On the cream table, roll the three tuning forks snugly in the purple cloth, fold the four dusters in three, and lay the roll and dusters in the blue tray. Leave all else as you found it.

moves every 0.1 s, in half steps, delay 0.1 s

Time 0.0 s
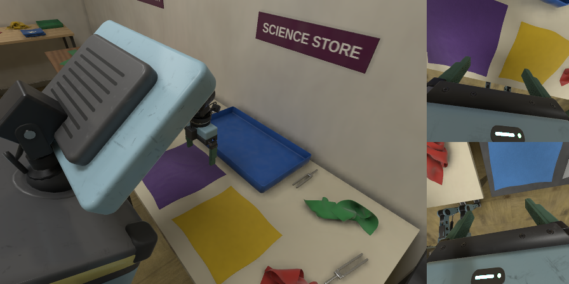C538 R558628247500600499565499424110e505576191 L489635404500600500566500425110e418590430

hold
B501501500
B502505500
B505510500
B508515500
B510519500
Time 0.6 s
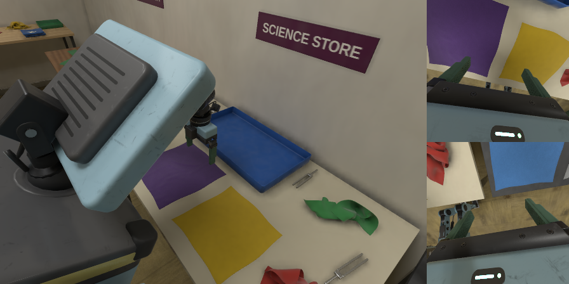C538 R557628249500600499565499424110e504576195 L488635406500600500566500425110e417590434

B512524500
B514527500
B515530500
B516533500
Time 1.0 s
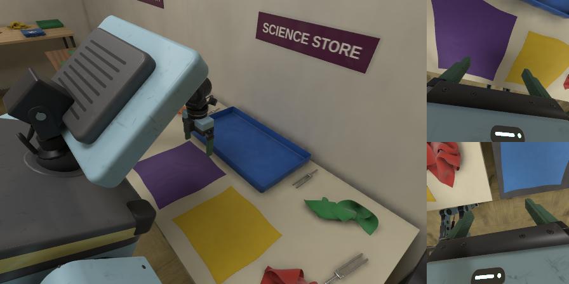C538 R554628261500600499565499424110e501576208 L486635418500600500566500425110e414589446

B518536500
B519537500
B519537500
B519537500
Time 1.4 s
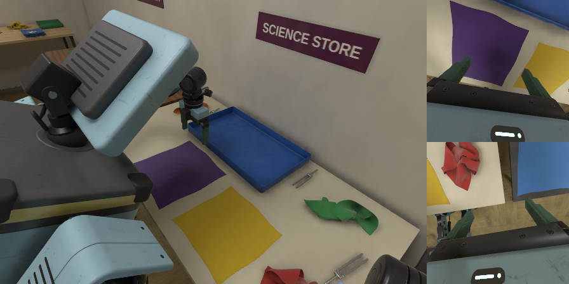C538 R550628278500600499565499424110e497576225 L481635435500600500566500425110e409590463

B519537500
B518536500
B517534500
B515531500
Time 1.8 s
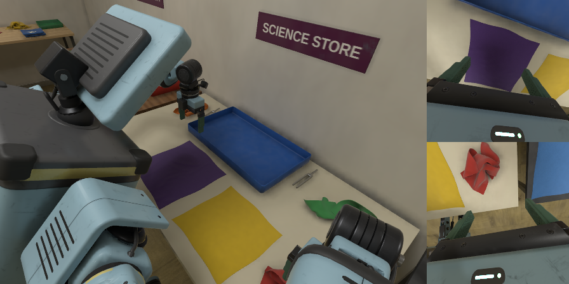C538 R546628295500600499565499424110e493576242 L477635452500600500566500425110e405590480

B514528500
B513524500
B511520499
B508516499
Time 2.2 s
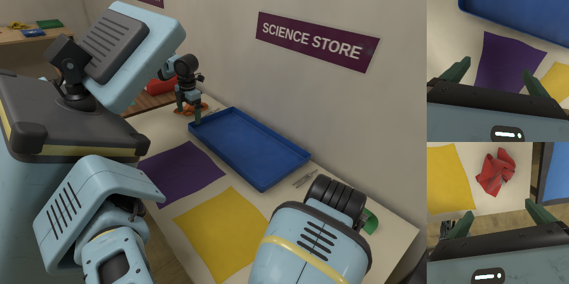C538 R542628308500600499565499424110e490576253 L474635465500600500566500425110e402590492

B505512500
B503507501
hold
hold
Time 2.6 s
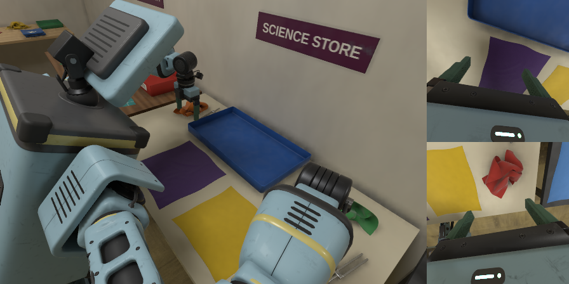C538 R541628313500600499565499424110e489576257 L472635470500600500566500425110e401590496

hold
hold
hold
hold
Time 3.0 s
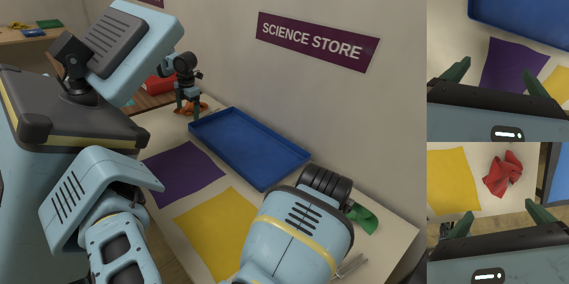C538 R541628312500600499565499424110e489576257 L473635469500600500566500425110e401590495

hold
R517512504502502499493 L505508519503498497493
R531522509501504497485 L511516541505498496485
R544532515501506497500 L518524557506496493500
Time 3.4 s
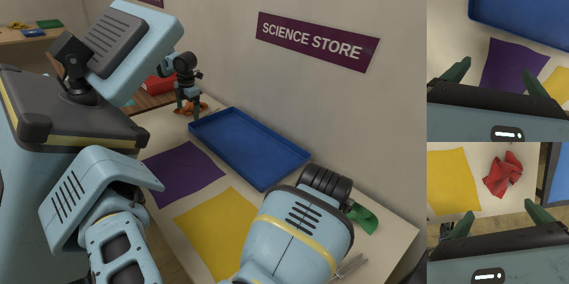C538 R543630313500600500564500424096e491577258 L473636472501600502566500425096e401591496

R553534516503506497493 L523528564508496493493
R558540516503506497500 L524530572508494493500
R563544519502508495493 L523532577509494490493
R568546521502508495500 L525534582511494489500e495514504
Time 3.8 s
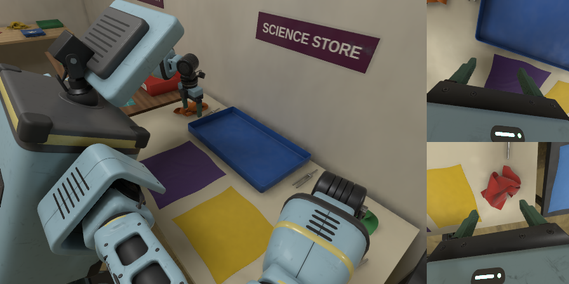C538 R555638316502600501561500421081e501587262 L478642486506600507569501428082e399594497

R571548522502508495492 L527536586511494489492e501514502
R573550521502508495500 L528534590511494489500e500514500
R573548521504508494493 L528534590513494489493
R573546521504508494500 L527536588513494489500
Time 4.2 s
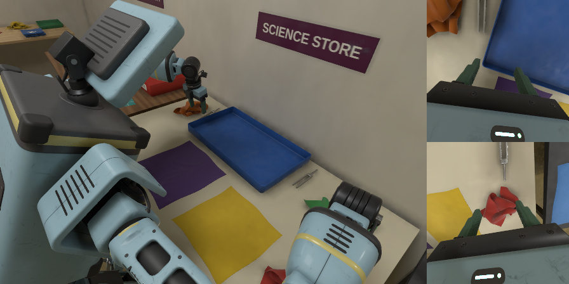C538 R570648321506600503556500417066e511606270 L483649505513598515572501431067e400597497

R570546520502508495493 L528538584511494489493
R565544520502508493500 L526532580510494488500
R561540519502508493492 L525528576511494489492
R554534518502506495500 L521526567509494490500
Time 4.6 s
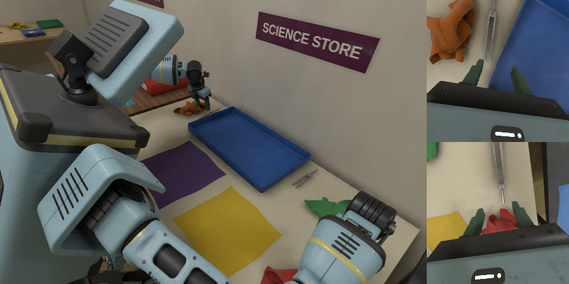C538 R585658325509599505551500414052e518620281 L489657523519595523576501434052e403603496

R549530516500504496493 L520524557508496493493
R541526512500504496500 L516520547506496493500
R531518509 L514512535504498494500
R517508504501502497500 L507506519503498497500
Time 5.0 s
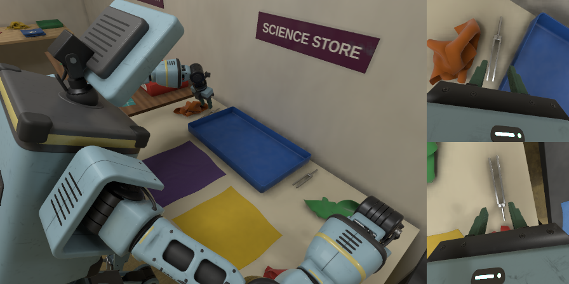C538 R595665328511599506547500412044e521624290 L493662536523593528578500437044e408606493

R506502500 L502502506
hold
hold
R503510501 L501512502
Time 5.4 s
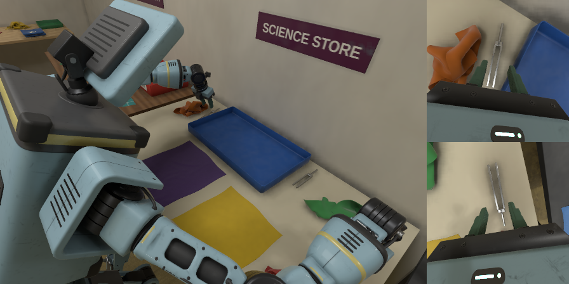C538 R595665328512599507547500412044e521624290 L493663536523593529578500437044e408607493

R503520503 L504524505
R506530504 L504534505e510510494
R506534504 L506538504
R506534504 L505540507
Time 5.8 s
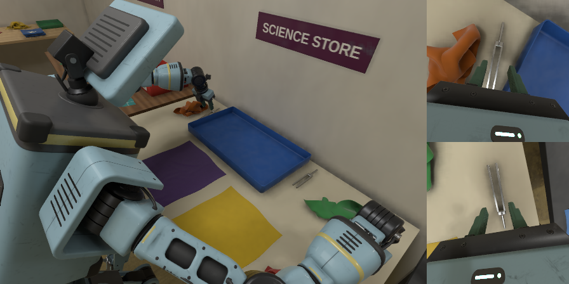C538 R596670329512599507547500412044e521627292 L493668537523593529578500438044e410609491

R506532504 L505538507
R505528502 L504532505
R504522500 L503524503
R502512499 L501514502
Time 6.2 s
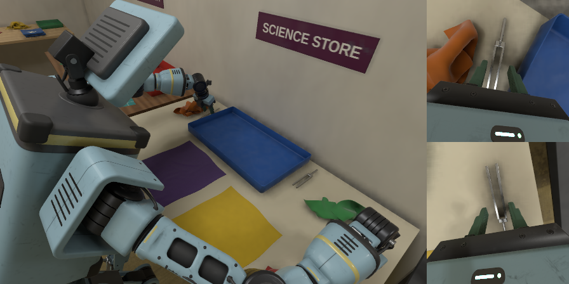C538 R598677329512599507547500412044e521629294 L494676538523593529578500438044e413613489

hold
hold
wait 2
L500502500
L500504500
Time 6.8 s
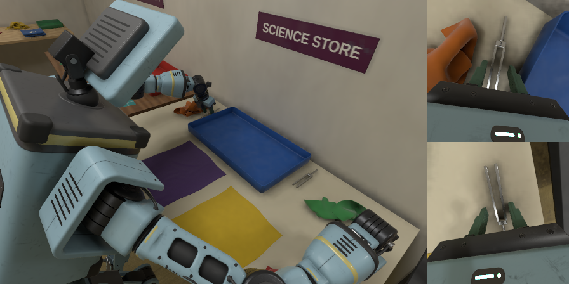C538 R598678329512599507547500412044e521629294 L494677539523593529578500438044e413614489

L502506499
L502506499
L500506500
L498506501
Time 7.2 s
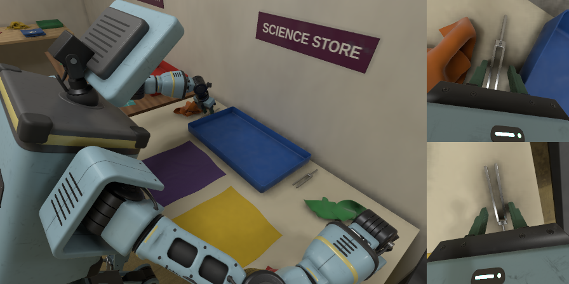C538 R598677329512599507547500412044e521629294 L495678538523593529578500437044e414614488

L500506500
L500506500
L500506500
L501506502
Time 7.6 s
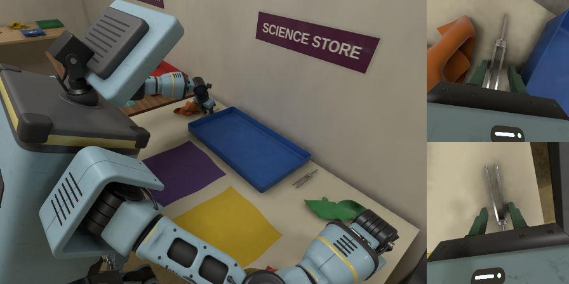C538 R598677329512599507547500412044e521629294 L494679538523593529578500438044e414615488

L501506502
L500500500
hold
hold
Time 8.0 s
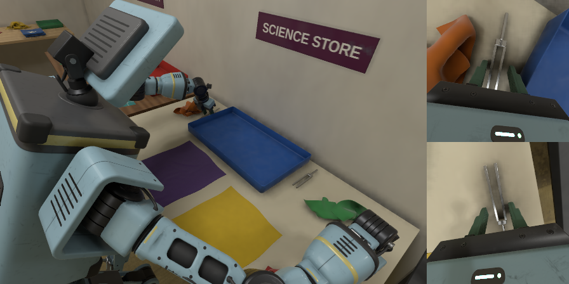C538 R598677329512599507547500412044e521629294 L494679538523593529578500438044e414615488

hold
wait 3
R500504500
R500506500
R500506500
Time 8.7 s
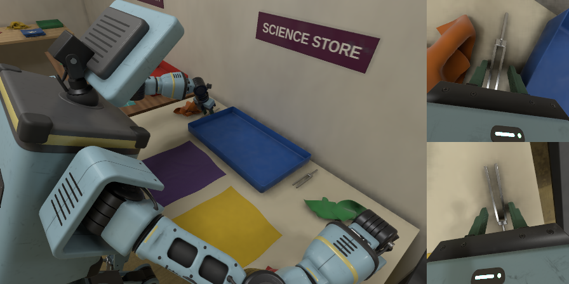C538 R598678329512599507547500412044e521629294 L494679538523593529578500438044e414615488

R500506500
R500506500
R500506500
R500506500
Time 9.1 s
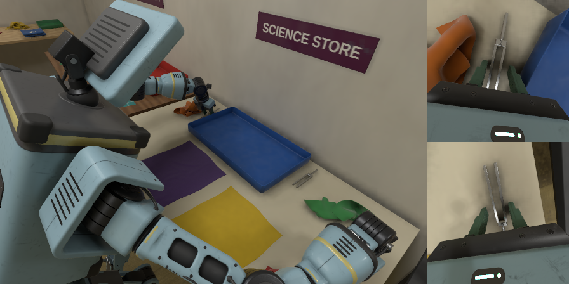C538 R598679329512599507547500412044e521630294 L494679538523593529578500438044e414615488

R500506500
R500500500
hold
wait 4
R500500500500500500496 L500500500500500500496
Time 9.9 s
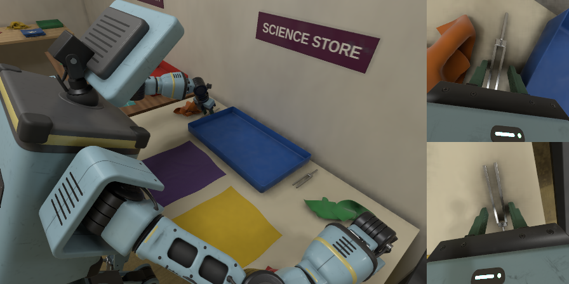C538 R598679329512599507547500412044e521630294 L494679538523593529578500438044e414615488

hold
L500500500500500500496
hold
L500500500500500500496
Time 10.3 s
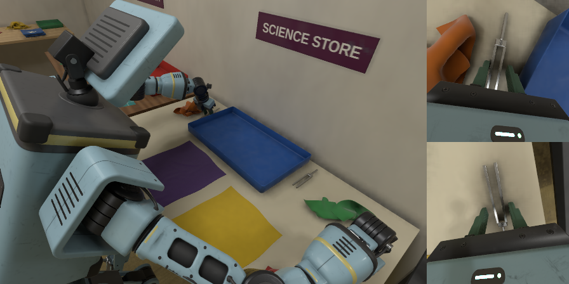C538 R598679329512599507547500412044e521630294 L494679538523593529578500438036e414615488

R500500500500500500496
L500500500500500500496
R500500500500500500496
L500500500500500500496
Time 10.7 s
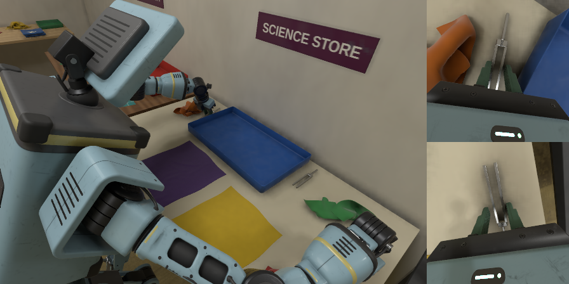C538 R598679329512599507547500412032e521630294 L494679538523593529578500438028e414615488

R500500500500500500496
L500500500500500500496
R500500500500500500496
hold
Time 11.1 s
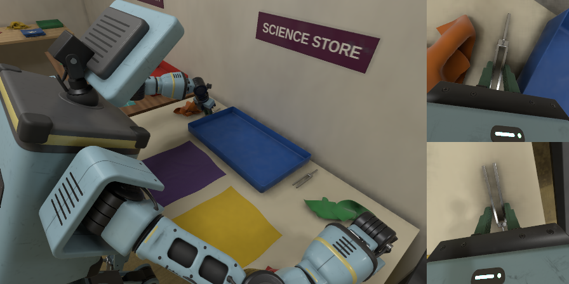C538 R598679329512599507547500412024e521630294 L494679538523593529578500438023e414615488

R500500500500500500496 L500500500500500500496
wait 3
R500500500500500500496
hold
hold
R498478501 L499474498
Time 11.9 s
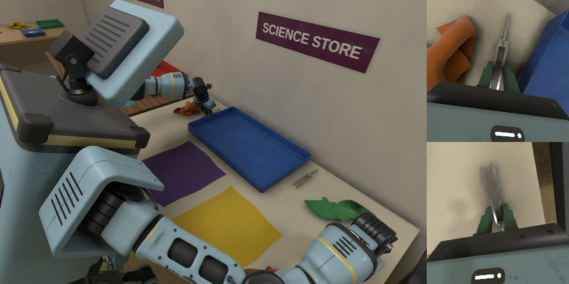C538 R598679329512599507547500412022e521630294 L494679538523593529578500438023e414615488

R496456501 L497448497
R494438502 L494428496
R492436501 L493428492
R490444502 L493436492
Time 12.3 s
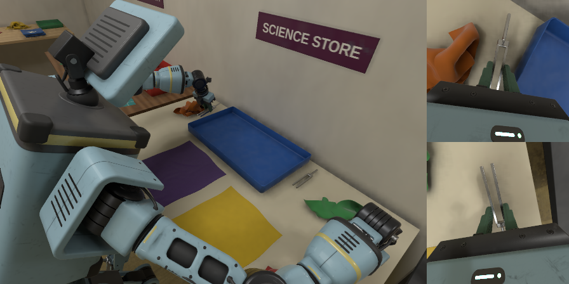C538 R597668330512599507547500412022e522626292 L494666537523593529578500438023e410609492

R486456503 L492450490
R483468506500496500500 L489464483500504500500
R479474508500492500500 L484474474500510500500e467480519
R470478511500486500500 L479480461500516500500
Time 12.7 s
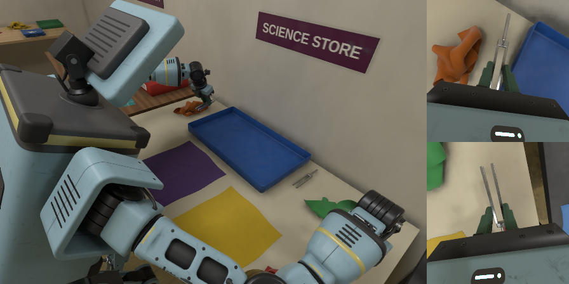C538 R593660331512599507550500413022e521624290 L491658534524593529576500435023e404604495

R462480512500482500500 L475480452498520501500
R455482517501478502500 L471484441498526501500
R451484519501474502500 L468482433498530501500
R448484520500472500500 L465484426500534500500e445490519
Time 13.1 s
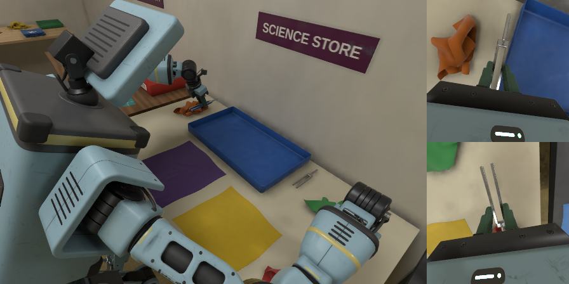C538 R584656334511599509563500422022e519622285 L485654522529593524563500422023e393602500

R444486522500470500500 L465486421500536500500e450490515
R443488524501468502500 L464490417498538501500e451494512
R443488524501468502500 L464490417498538501500e459496509
R443492524501468502500 L464494417498538501500e464498507
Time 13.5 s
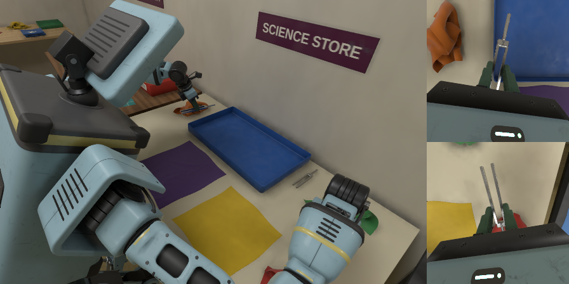C538 R572654340508599511579500439022e516620279 L478651505534593515539500408023e382601503

R445490523500470500500e490480480 L467492419500538500500
R447494523500472500500e492482484 L467496420500538500500
R448496522500474500500 L469496424498536501500
R450500521501476502500 L472500427498534501500
